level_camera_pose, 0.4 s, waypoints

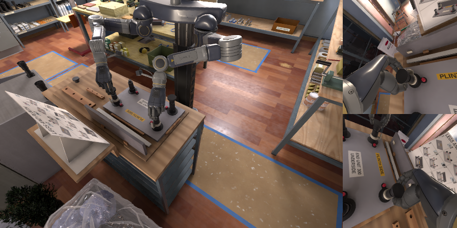R -372 606 744, 0 100 0, 18 0 -98, 42, tips 15 17 124, 24 74 125, 7 73 125, -10 40 59, -21 40 53. L -101 604 547, 1 100 0, 22 0 97, 41, tips 16 -18 124, 24 -75 125, 6 -73 125, -10 -40 60, -21 -40 55. Base. Camera 1605, -3 75 67, 100 4 0
R407651436500600500518500402042t500500500i500500500m500500500r500500500l500500500 L475651387501600500522500597041t500500500i500500500m500500500r500500500l500500500 B500500500

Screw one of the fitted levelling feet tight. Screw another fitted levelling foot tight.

R407651436500600500455500411027t502515497i499493499m499493498r500501498l500501498 L475651387500600500574500567026t500486497i499508499m500505498r500499498l501499498
